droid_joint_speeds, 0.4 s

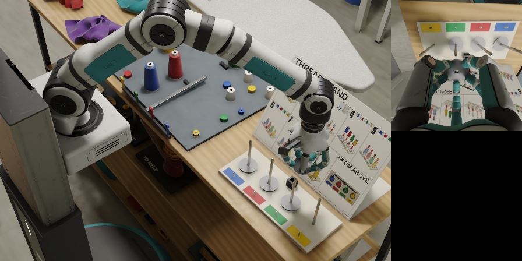R joints 45 41 81 0 58 -83, 499 -442 1024, 0 1 -100, 79 61 0, 41, tips 0 -28 146, 28 -10 146, 16 23 146, -18 23 146, -27 -9 146. Torso joints 751. Base. Camera -342 -1071 2259, 41 54 -74, 80 -61 0

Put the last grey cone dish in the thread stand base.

[0.25, 0.34, -0.56, -0.01, 0.21, -0.25, 0.84, 0.000, 0.000, 0.000, 0.000, 0.000, 0.000, 0.000, 0.000, 0.000, 0.000, 0.000, 0.000, 0.000, 0.000, 0.000, 0.000, 0.000, 0.000, 0.000]
